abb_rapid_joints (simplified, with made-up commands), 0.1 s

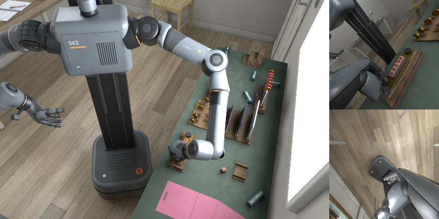R joints -35 65 13 134 -87 87 -64, 249 -181 215, -9 91 -39, -20 -40 -89, 96, tips 17 -13 122, 29 106 123, 6 107 125, -18 107 121. L joints 46 69 -78 75 -64 82 40, 416 307 57, 0 -1 -100, 83 56 0, 13, tips 20 -32 123, 25 -60 124, 6 -64 125, -14 -43 56. Torso joints 720. Base. Camera 975 137 1009, -66 12 -74, 15 99 2
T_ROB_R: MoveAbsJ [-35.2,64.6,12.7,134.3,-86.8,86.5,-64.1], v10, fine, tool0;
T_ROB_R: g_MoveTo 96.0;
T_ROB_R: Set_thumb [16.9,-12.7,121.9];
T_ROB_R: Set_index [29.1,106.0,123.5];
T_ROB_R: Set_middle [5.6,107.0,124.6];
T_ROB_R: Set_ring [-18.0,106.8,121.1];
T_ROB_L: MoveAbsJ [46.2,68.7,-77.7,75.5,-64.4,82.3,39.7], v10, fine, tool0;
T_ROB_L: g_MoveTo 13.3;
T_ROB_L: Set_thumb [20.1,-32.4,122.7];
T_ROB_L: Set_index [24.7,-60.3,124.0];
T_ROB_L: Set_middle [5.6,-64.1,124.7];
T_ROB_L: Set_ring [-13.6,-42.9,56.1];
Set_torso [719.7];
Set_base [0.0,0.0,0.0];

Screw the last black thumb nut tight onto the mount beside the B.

T_ROB_R: MoveAbsJ [-35.1,64.7,12.7,134.3,-86.8,86.5,-64.2], v10, fine, tool0;
T_ROB_R: Set_thumb [16.8,-12.7,121.9];
T_ROB_L: MoveAbsJ [44.7,70.0,-76.6,76.3,-62.0,79.6,43.7], v60, fine, tool0;
T_ROB_L: g_MoveTo 1.0;
T_ROB_L: Set_thumb [20.1,-31.4,122.7];
T_ROB_L: Set_index [24.7,-61.3,124.0];
T_ROB_L: Set_middle [5.6,-64.1,123.7];
T_ROB_L: Set_ring [-13.5,-43.0,56.0];
